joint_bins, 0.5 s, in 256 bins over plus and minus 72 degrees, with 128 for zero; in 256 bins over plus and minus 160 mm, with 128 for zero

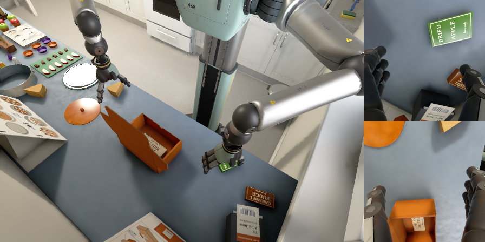R joints 103 43 -121 111 -66 1 -22, 479 -234 1012, -1 -1 -100, -100 4 1, 126, tips 0 -76 145, 23 73 147, 0 74 146, -23 74 146. L joints 88 60 -108 105 -71 -6 86, 471 347 971, -1 0 -100, -66 75 1, 119, tips 0 69 145, 23 -67 147, 0 -67 147, -23 -68 146. Torso joints 879. Base. Camera 818 382 1672, -48 -32 -81, -59 81 3

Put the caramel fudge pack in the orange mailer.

128 128 128 128 128 128 128 255 128 128 128 128 128 128 128 128 128 128 128 128 121 153 134 112 131 131 185 240 128 128 128 128 128 128 128 128 128 128 128 128 128 128 128 128
